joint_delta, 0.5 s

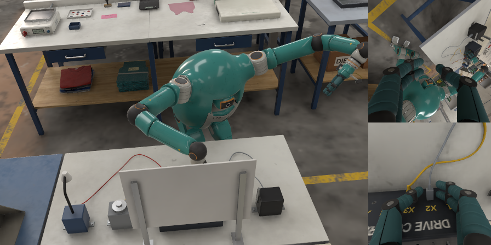R joints 121 91 -93 95 101 -75 -36, 555 -383 52, 11 2 -99, 41 91 6, 25, tips 0 -22 145, 12 20 147, -12 20 147. L joints 119 99 -70 81 -37 100 -38, 478 339 247, -9 -63 -77, 52 -69 50, 23, tips 0 21 145, 12 -20 147, -12 -19 146. Torso joints 347. Base. Camera 1350 -842 1207, -69 34 -64, 48 88 -5

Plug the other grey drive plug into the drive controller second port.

R529545525577504456543499t500500500i500501500m500500500 L500500500501500500500499t500500500i500500500m500500500 B500500500
